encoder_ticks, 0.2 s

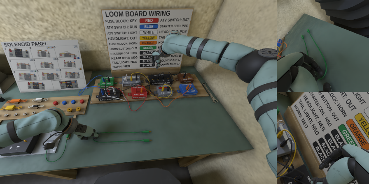R joints 91 47 -84 67 96 -57 40, 669 -160 160, 2 -5 -100, 94 34 0, 12, tips 13 22 105, 12 57 105, 5 36 62. L joints 36 73 -55 123 104 -57 -28, 327 199 1, 0 4 -100, -1 100 4, 10, tips 14 -23 90, 14 -56 92, 6 -36 62. Torso joints 280. Base. Head -5 43. Camera 121 -6 547, 66 -6 -74, -9 -100 1
3082,2579,1095,2812,3139,1404,2502,12,13,22,105,12,57,105,5,36,62,2453,2875,1422,3444,3229,1399,1726,10,14,-23,90,14,-56,92,6,-36,62,280,0,0,2048,1992,2538

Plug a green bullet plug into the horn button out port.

3083,2580,1095,2814,3138,1404,2503,12,13,22,105,12,57,106,6,37,62,2475,2893,1429,3470,3246,1385,1755,10,14,-23,91,14,-56,91,6,-36,62,280,0,0,2048,1991,2538
